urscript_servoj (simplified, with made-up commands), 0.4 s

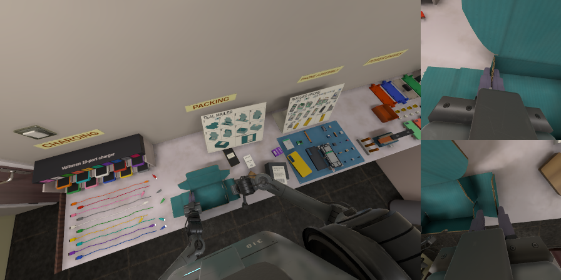R joints -19 34 -32 109 -45 -63 90, 190 -172 956, 1 8 -100, -7 -99 -8, 30. L joints -16 17 -65 71 50 -6 31, 250 94 892, 80 -10 -59, -12 -99 1, 6. Torso joints 741. Base. Head -20 69. Camera 213 -19 1848, 34 -12 -93, -34 -94 0
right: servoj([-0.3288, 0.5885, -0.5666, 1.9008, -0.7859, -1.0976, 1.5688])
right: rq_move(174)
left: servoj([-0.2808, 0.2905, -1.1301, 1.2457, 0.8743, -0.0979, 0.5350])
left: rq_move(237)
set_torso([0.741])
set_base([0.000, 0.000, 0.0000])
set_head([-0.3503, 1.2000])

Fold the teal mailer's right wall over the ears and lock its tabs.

right: servoj([-0.3577, 0.4820, -0.4826, 1.9727, -0.9653, -1.2481, 1.6533])
right: rq_move(175)
left: servoj([-0.2748, 0.2657, -1.1285, 1.1884, 0.8772, -0.0643, 0.5535])
left: rq_move(254)
set_torso([0.739])
